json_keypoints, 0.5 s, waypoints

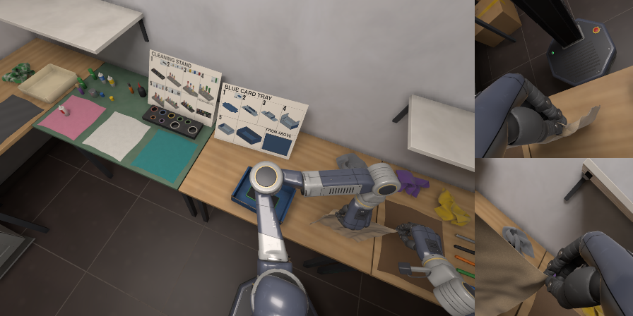R 429 -157 256, 38 3 -93, 92 13 38, 0, tips 16 48 121, 22 56 125, 5 49 123, -12 49 122, -27 51 109. L 413 49 257, 38 6 -92, 89 23 38, 0, tips 12 -44 125, 22 -48 125, 3 -51 127, -13 -47 122, -29 -50 109. Base. Camera 61 334 1004, 48 15 -86, 37 -93 5
{"right": {"points": [383.7, -160.4, 367.0, 419.7, -158.4, 252.1, 438.1, -155.8, 259.6], "thumb": [15.7, 48.3, 120.9], "index": [22.0, 55.6, 125.4], "middle": [4.7, 49.5, 123.2], "ring": [-12.3, 49.2, 121.9], "little": [-27.4, 50.7, 109.1]}, "left": {"points": [367.2, 42.2, 367.8, 421.8, 51.3, 260.9, 404.0, 46.7, 253.3], "thumb": [11.7, -44.0, 124.9], "index": [22.4, -48.1, 125.0], "middle": [2.6, -50.9, 127.2], "ring": [-12.7, -47.1, 121.7], "little": [-28.7, -50.1, 109.4]}, "base": [0.0, 0.0, 0.000]}

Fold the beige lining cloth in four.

{"right": {"points": [415.0, -158.6, 326.9, 451.3, -156.4, 212.1, 469.6, -153.8, 219.7], "thumb": [16.8, 57.3, 117.2], "index": [20.4, 44.3, 120.9], "middle": [4.8, 48.2, 122.6], "ring": [-12.3, 50.1, 121.9], "little": [-27.6, 52.4, 109.1]}, "left": {"points": [392.2, 29.2, 322.9, 453.3, 52.5, 221.8, 435.6, 49.5, 212.4], "thumb": [17.0, -67.0, 116.0], "index": [19.5, -35.8, 119.4], "middle": [4.4, -41.5, 122.5], "ring": [-12.6, -46.9, 121.6], "little": [-27.8, -49.1, 109.1]}, "base": [0.0, 0.2, 0.000]}
